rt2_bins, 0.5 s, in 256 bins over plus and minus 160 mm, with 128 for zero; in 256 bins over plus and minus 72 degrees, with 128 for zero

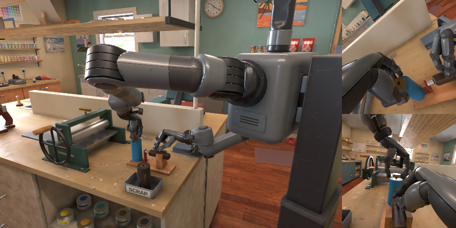R 457 155 104, 39 62 -68, 86 1 51, 0, tips 16 40 123, 24 49 124, 6 50 124, -13 41 62. L 558 200 140, -1 1 -100, -57 82 2, 39, tips 17 -19 124, 26 -75 125, 6 -74 124, -13 -41 66. Base. Camera -234 692 529, 71 -64 -29, -67 -74 -1

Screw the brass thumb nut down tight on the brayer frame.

0 128 128 128 128 128 128 255 128 128 128 128 128 128 128 128 128 128 128 128 128 126 128 128 128 194 151 128 128 128 128 128 128 128 128 128 128 128 128 128 128 128
